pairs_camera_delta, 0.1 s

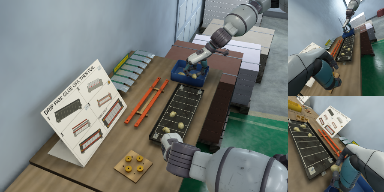R 275 -111 1503, -8 80 60, -99 2 -15, 11, tips 25 35 134, 27 76 136, 9 56 78. L 99 228 977, -3 65 76, 20 75 -63, 34, tips 21 -31 153, 30 -85 155, 6 -85 154. Base. Camera 962, 0 -77 -64

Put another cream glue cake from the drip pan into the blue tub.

R: position x=+12 y=-35 z=+42 rotation rx=+1.0 ry=+8.1 rz=+2.7 grip=-11 thumb thumb_x=+0 thumb_y=+5 thumb_z=-3 index index_x=+2 index_y=-9 index_z=-5 middle middle_x=+0 middle_y=+0 middle_z=+0 | L: position x=+0 y=+0 z=+0 rotation rx=-0.1 ry=+0.0 rz=+0.0 grip=+1 thumb thumb_x=+0 thumb_y=+0 thumb_z=+0 index index_x=+0 index_y=+0 index_z=+0 middle middle_x=+0 middle_y=+0 middle_z=+0 | base forward=+0 left=+0 turn_left=+0.0
